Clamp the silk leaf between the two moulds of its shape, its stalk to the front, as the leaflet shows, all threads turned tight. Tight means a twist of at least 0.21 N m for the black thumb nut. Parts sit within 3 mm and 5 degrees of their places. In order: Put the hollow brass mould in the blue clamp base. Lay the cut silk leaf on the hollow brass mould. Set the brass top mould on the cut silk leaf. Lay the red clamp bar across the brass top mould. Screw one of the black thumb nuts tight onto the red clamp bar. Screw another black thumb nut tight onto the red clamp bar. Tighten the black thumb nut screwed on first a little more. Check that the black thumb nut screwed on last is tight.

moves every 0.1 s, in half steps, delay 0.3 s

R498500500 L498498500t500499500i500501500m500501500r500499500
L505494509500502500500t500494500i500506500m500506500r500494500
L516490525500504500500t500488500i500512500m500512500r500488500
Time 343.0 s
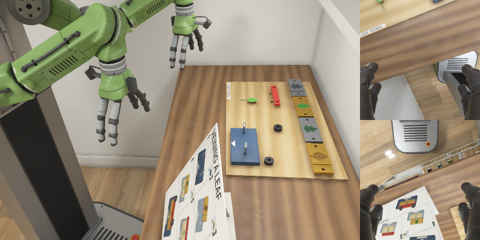C537 R453623412500600500546500589126t518426647i518574647m482574647r482426647e383583390 L494626505500600500454500411126t518574647i518426647m482426647r482574647e426584477

R498498500 L529484542500508498500t500489500i500511500m500511500r500488500
L541478556500514498500t500491500i500511500m500511500r500489500
L546476563500518500500t500494500i500504500m500504500r500496500
L546476565500518500500t500495500i500504500m500504500r500496500
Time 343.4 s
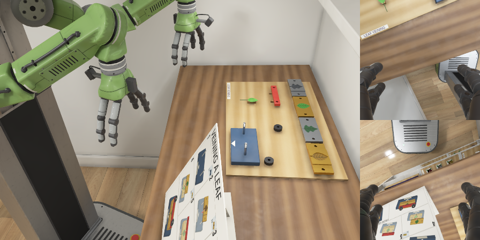C537 R453624412500600500546500589126t518426647i518574647m482574647r482426647e383583390 L497625509500600500452500412113t518565647i518435647m482435647r482565647e428584478

L544476564502518498500t500502501i500508501m500508501r500492501
L544474562502516498500t500488502i500528500m500528500r500472500
L538478553502512498500t500499499i500500499m500500499r500500499e547474536
L527482541502508498500t500490499i500509499m500509499r500491499e534476526
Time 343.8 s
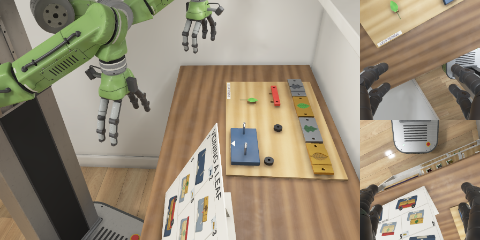C537 R454623412500600500546500589126t518426647i518574647m482574647r482426647e383583390 L507621522499600499441499419098t518556647i518443647m482443647r482557647e441580486

L514488523502506498500t500505498i500486499m500486499r500514499e520488516
L503494509e509500506
hold
L498498498500500498500t500502500
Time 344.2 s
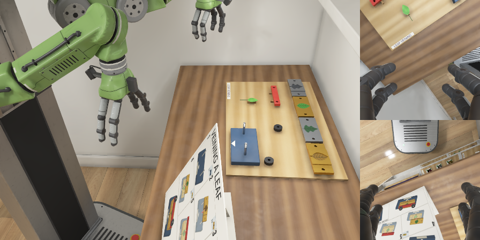C537 R453624412500600500546500589126t518426647i518574647m482574647r482426647e383583390 L516617533499600500434499425079t518550647i518455647m482455647r482545647e452575494

L498498498
hold
R498502500e500506500 L498502500e500502502
R496512499e500514500 L496510499e500510502
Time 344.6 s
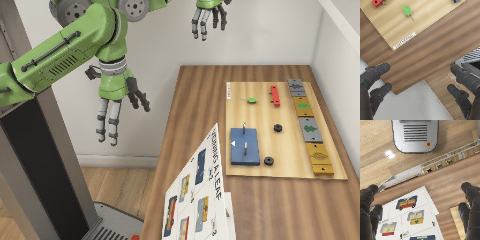C537 R453623412500600500546500589126t518426647i518574647m482574647r482426647e383583390 L516617533500600500434500425095t518556646i518444647m482444647r482555647e453575495

R496524499e500524500 L496522499e500522500
R496534499e500534500 L496532499e500532500
R498544498e500542500 L498542498e500540500
R498546498e500544500 L498544498e500542500
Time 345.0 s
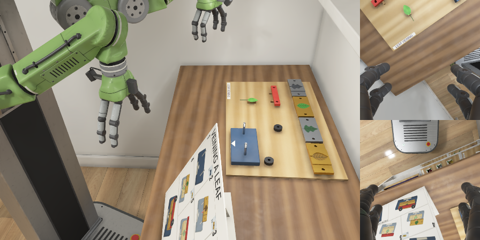C537 R453625412500600500546500589126t518426647i518574647m482574647r482426647e383584390 L516618533500600500434500425095t518556647i518444647m482444647r482555647e452576495

R498540500e500542500 L498540500e500540500
R496536499e500540500 L496536499e500540500
R496540499e500540500 L496538499e500542500
R496542499e500540500 L496540499e502542500
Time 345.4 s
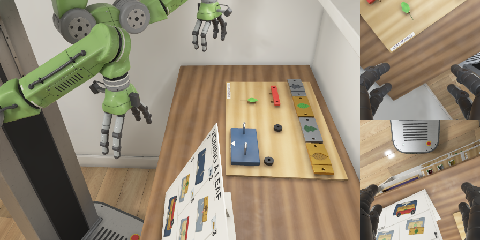C537 R454635412500600500546500589126t518426647i518574647m482574647r482426647e383593390 L516628533500600500434500425095t518556647i518444647m482444647r482555647e452584495

R498540500e500542500 L498540500e502540500
R498540500e500542500 L498540500e502540500
R498538500e500540500 L498536500e502540500
R498538500e500540500 L498536500e500540500
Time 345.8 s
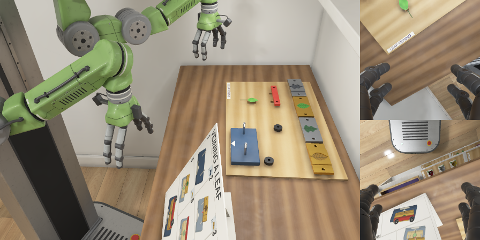C537 R453645412500600500546500589126t518426647i518574647m482574647r482426647e383604390 L516638533500600500434500425095t518556647i518444647m482444647r482555647e452595495

R498538500e500540500 L496536499e500540500
R496538497e500540500 L496536497e500540500
R496538497e500540500 L498538498e502540500
R498540500e500540500 L498540500e502540500
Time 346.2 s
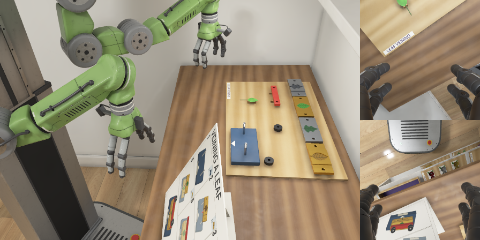C537 R454654412500600500546500589126t518426647i518574647m482574647r482426647e383613390 L516647534500600500434500425095t518556647i518444647m482444647r482555647e452604495

R498540500e500540500 L498538500e500540500
R498538500e500538500 L498536500e500538500
R498530500e500534500 L496528499e502534500
R498520500e502526502 L496518499e502528502
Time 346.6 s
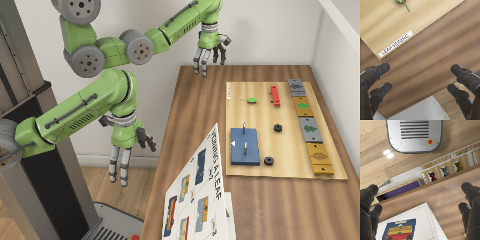C537 R453661412500600500546500589126t518426647i518574647m482574647r482426647e383619390 L516654533500600500434500425095t518556647i518444647m482444647r482555647e452610495

Re502514502 Le502514502
hold
hold
hold
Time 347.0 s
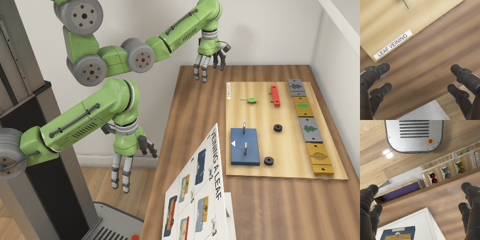C537 R454667412500600500546500589126t518426647i518574647m482574647r482426647e383627390 L516660533500600500434500425095t518556647i518444647m482444647r482555647e452618495

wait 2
B499502495
B496506486
B493511476
B490515467
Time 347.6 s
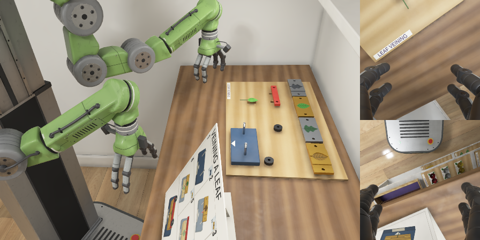C537 R453667412500600500546500589126t518426647i518574647m482574647r482426647e383627390 L516660533500600500434500425095t518556647i518444647m482444647r482555647e452618495

B488519457
B486523449
B484526441
B482529435
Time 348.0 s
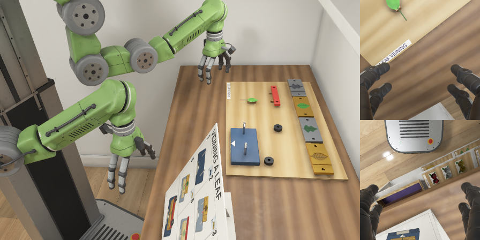C537 R451667412500600500552500585126t518426647i518574647m482574647r482426647e379627395 L521660529500600500429500430095t518556647i518444647m482444647r482555647e455618495

B481532430
B481534425
B480535422
B479536420
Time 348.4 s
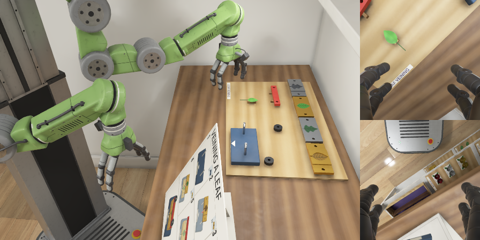C537 R445667413500600500566500575126t518426647i518574647m482574647r482426647e371627408 L534660516500600500418500443095t518556647i518444647m482444647r482555647e463618494

B479537419
B479536420
B479535423
B480534426
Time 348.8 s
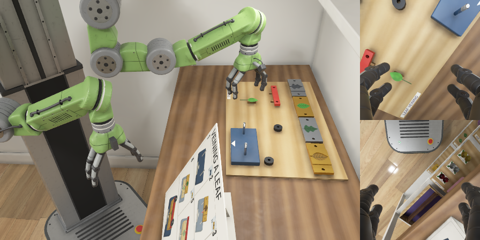C537 R437667416500600500582500558126t518426647i518574647m482574647r482426647e364627429 L548660496500600500407500464095t518556647i518444647m482444647r482555647e473618490

L497498499 B482532430
R497500499 B483529435
B484526441
B486522449
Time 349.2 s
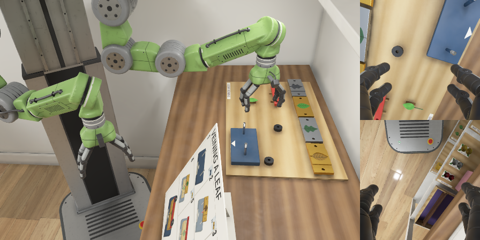C537 R429667421500600500593500537126t518426647i518574647m482574647r482426647e362627450 L556660473500600500401500486095t518556647i518444647m482444647r482555647e483618484

B489518458
B491514468
B493510477
B496506487
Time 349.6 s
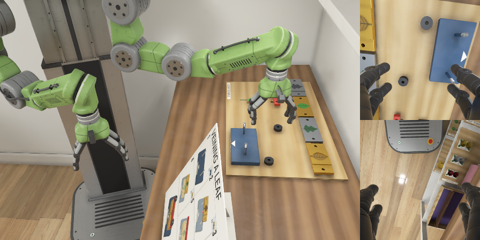C537 R425667426500600500598500520126t518426647i518574647m482574647r482426647e363627467 L559660454500600500400500504095t518556647i518444647m482444647r482555647e488618478

hold
hold
hold
hold
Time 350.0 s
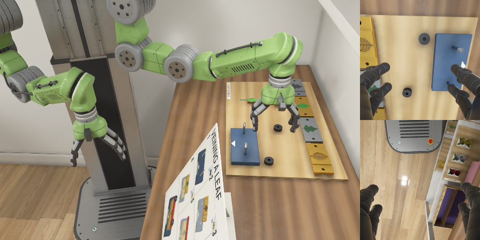C537 R423667428500600500599500512126t518426647i518574647m482574647r482426647e365627473 L559660446500600500401500512095t518556647i518444647m482444647r482555647e490618476

hold
L523502494t500495500i500501500m500501500r500498500
L548506482t500490500i500507500m500507500r500493500
L579512471t500487500i500512500m500512500r500488500
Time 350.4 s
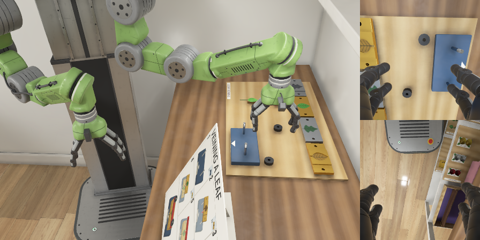C537 R423667428500600500599500512126t518426647i518574647m482574647r482426647e365627473 L558660446500600500401500512095t518556647i518444647m482444647r482555647e491618476

L601514462t500491500i500512500m500512500r500488500
L610514459i500505500m500505500r500495500
L604512462t500498500i500505500m500505500r500496500
L580508469t500500501i500513499m500513499r500487499
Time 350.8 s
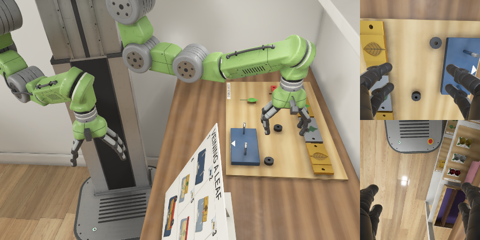C537 R423667428500600500599500512126t518426647i518574647m482574647r482426647e365627473 L571662441499600500401499512076t518545647i518453647m482453647r482547647e506614469

L554502480t500505500i500502500m500502500r500498500
L527500490t500499500i500499500m500499500
hold
hold
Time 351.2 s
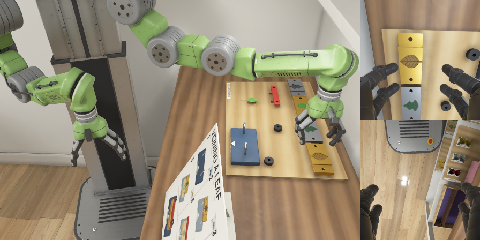C537 R423667428500600500599500512126t518426647i518574647m482574647r482426647e365627473 L590665433498600501401498512066t518542647i518460647m482460647r482540646e520605464

hold
hold
hold
L496496501
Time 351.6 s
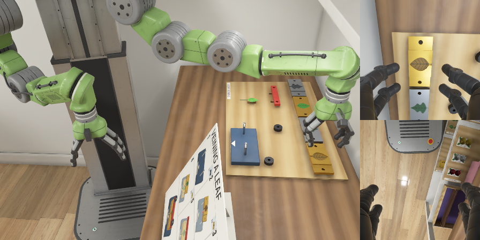C537 R423667428500600500599500512126t518426647i518574647m482574647r482426647e365627473 L594666432500600500401500512066t518541647i518459647m482459647r482541647e523603462

L496494501
hold
hold
hold
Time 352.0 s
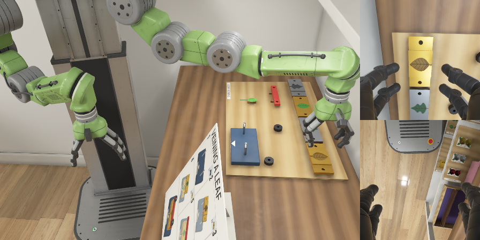C537 R423667428500600500599500512126t518426647i518574647m482574647r482426647e365627473 L594666432500600500401500512066t518541647i518459646m482459646r482541647e522603462

L497512503
L497528503
L496544504
L497552503
L497550503
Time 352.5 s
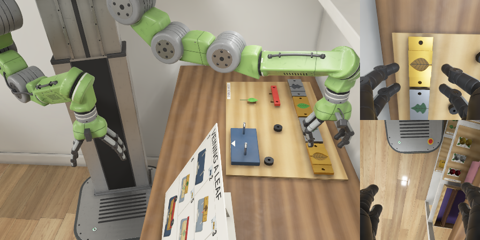C537 R423667428500600500599500512126t518426647i518574647m482574647r482426647e365627473 L594666432500600500401500512066t518541647i518459646m482459646r482541647e522604462

L499540501
L496528501
L496516501
L497508503
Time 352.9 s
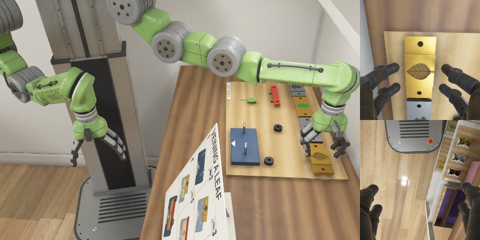C537 R423667428500600500599500512126t518426647i518574647m482574647r482426647e365627473 L594677432500600500401500512066t518541647i518459646m482459646r482541647e523607462

hold
hold
L497498500
Lt500497500i500503500m500503500r500497500
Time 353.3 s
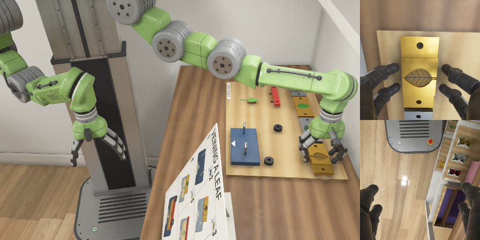C537 R423667428500600500599500512126t518426647i518574647m482574647r482426647e365627473 L593682432500600500401500512066t518541647i518459646m482459646r482541647e523609462

Lt500495500i500505500m500505500r500495500
Lt500495500i500505500m500505500r500495500
Lt500495500i500505500m500505500r500495500
Lt500495500i500505500m500505500r500495500
Lt500495500i500505500m500505500r500495500
Lt500499500i500501500m500501500r500499500
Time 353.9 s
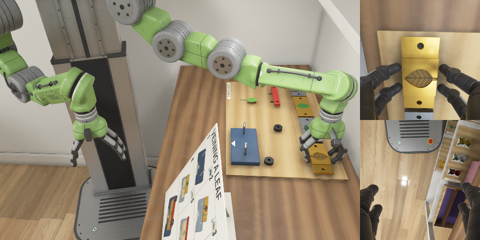C537 R423667428500600500599500512126t518426647i518574647m482574647r482426647e365627473 L593682432500600500401500512058t518537647i518463647m482463647r482537647e523609462

Lt500490497i500514497m500514497r500486497
Lt500481495i500527493m500527493r500474493
Lt500475492i500535488m500535488r500466488
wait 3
Lt500477493
L497494503
hold
hold
L496472501e500500500
L494446503e497498500
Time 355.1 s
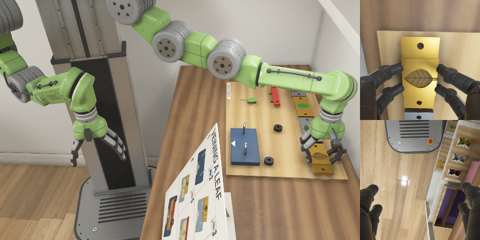C537 R423667428500600500599500512126t518426647i518574647m482574647r482426647e365627473 L593682432500600500401500512049t518532646i518467646m482467646r482532646e523609462

L490414504
L475398509
L438422520
L404458532e427548526
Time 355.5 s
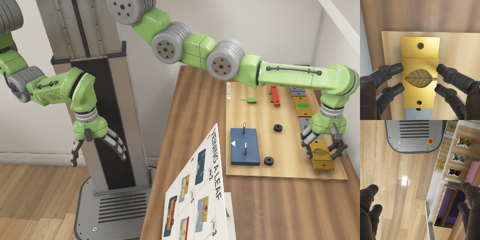C537 R423667428500600500599500512126t518426647i518574647m482574647r482426647e365627473 L593676432500600500401500512049t518532646i518467646m482467646r482532646e522609463

L386486539
L384494541
L382500541
L382502541
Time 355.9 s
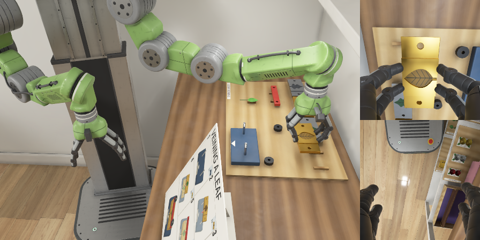C537 R423667428500600500599500512126t518426647i518574647m482574647r482426647e365627473 L578663437501600499401501512049t518532646i518467646m482467646r482532646e511614467

L386502539
L396502535
L418500526
L445498519
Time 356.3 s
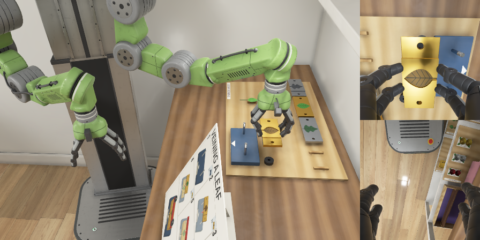C537 R423667428500600500599500512126t518426647i518574647m482574647r482426647e365627473 L553664446502600499401502512049t518532646i518467646m482467646r482532646e488623476

L470498510
hold
hold
L499494501
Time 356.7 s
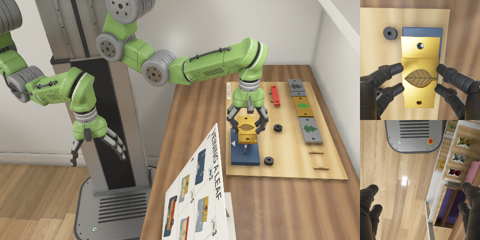C537 R423667428500600500599500512126t518426647i518574647m482574647r482426647e365627473 L538665451501600500401501512049t518532646i518467646m482467646r482532646e471625484

hold
hold
L497496503
hold
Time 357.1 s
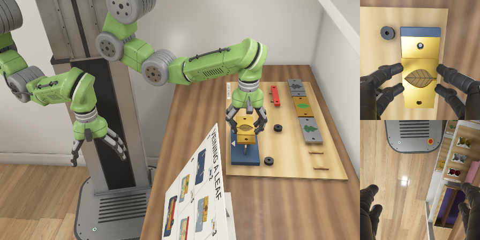C537 R423667428500600500599500512126t518426647i518574647m482574647r482426647e365627473 L538665451500600500401500512049t518532646i518467646m482467646r482532646e471624484

hold
hold
hold
L497496503
L497498503
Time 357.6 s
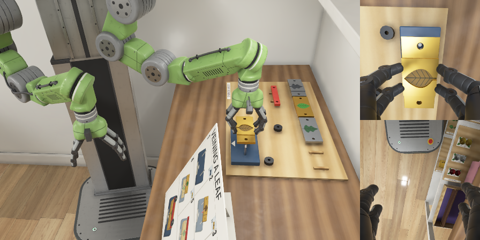C537 R423667428500600500599500512126t518426647i518574647m482574647r482426647e365627473 L538665451500600500401500512049t518532646i518467646m482467646r482532646e471624484

L499502501
L499504501
L499504501
L497504503
L496506501
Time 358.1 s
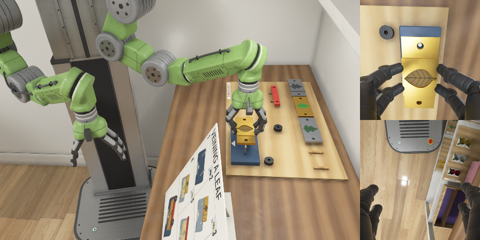C537 R423667428500600500599500512126t518426647i518574647m482574647r482426647e365627473 L538667452500600500401500512049t518532646i518467646m482467646r482532646e471625484

L496506501
L499504501
L499506501
L499506501
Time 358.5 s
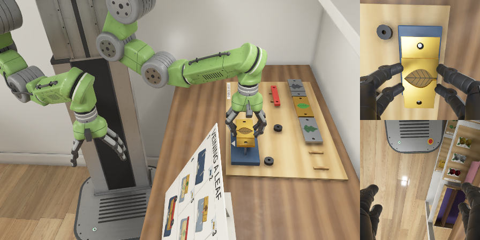C537 R423667428500600500599500512126t518426647i518574647m482574647r482426647e365627473 L538669452500600500401500512049t518532646i518467646m482467646r482532646e471626484

L497506503
L496506501
L496506501
L499504501
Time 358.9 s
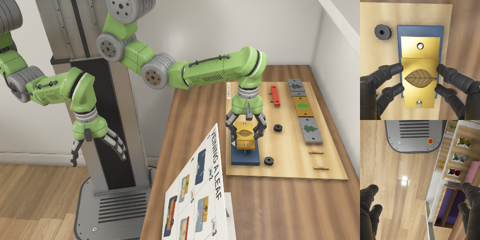C537 R423667428500600500599500512126t518426647i518574647m482574647r482426647e365627473 L538671452500600500401500512049t518532646i518467646m482467646r482532646e471628484

L499504501
L499504501
L499504501
L499506501
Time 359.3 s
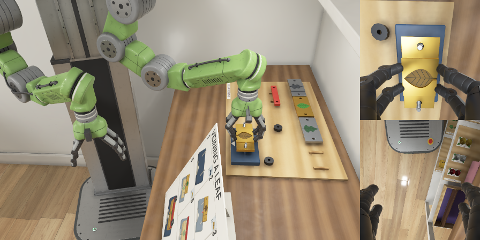C537 R423667428500600500599500512126t518426647i518574647m482574647r482426647e365627473 L538674452500600500401500512049t518532646i518467646m482467646r482532646e470629484

L496506501
L496506501
L499504501
L499504501
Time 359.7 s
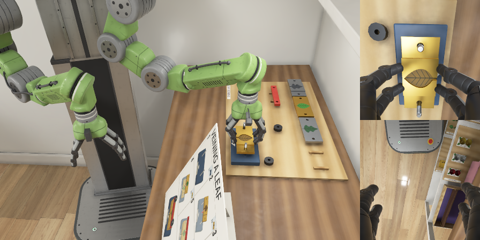C537 R423667428500600500599500512126t518426647i518574647m482574647r482426647e365627473 L538677452500600500401500512049t518532646i518467646m482467646r482532646e470630484

L497506503
L497506503
L499504501
L497500500
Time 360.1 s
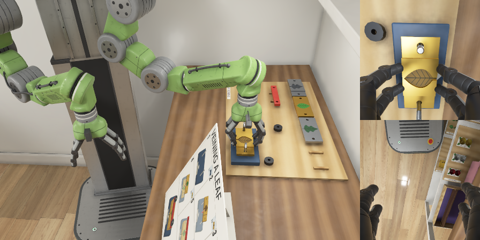C537 R423667428500600500599500512126t518426647i518574647m482574647r482426647e365627473 L538679452500600500401500512049t518532646i518467646m482467646r482532646e470631484

hold
hold
L497502500t500487497i500520496m500520496r500481496
L497500500t500499500i500502500m500502500r500498500
Lt500501500i500499500m500499500r500501500
